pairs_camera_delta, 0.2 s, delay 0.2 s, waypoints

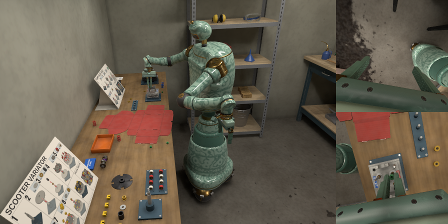R -156 -223 2001, 4 98 21, -100 5 -2, 12. L 322 137 1341, 4 89 46, -24 -43 87, 110. Base. Camera 832, -4 -89 -46

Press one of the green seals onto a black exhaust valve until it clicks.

R: position x=+0 y=+12 z=+6 rotation rx=+0.0 ry=+0.0 rz=+0.1 grip=-12 | L: position x=-1 y=+0 z=-1 | base forward=+0 left=+0 turn_left=+0.0
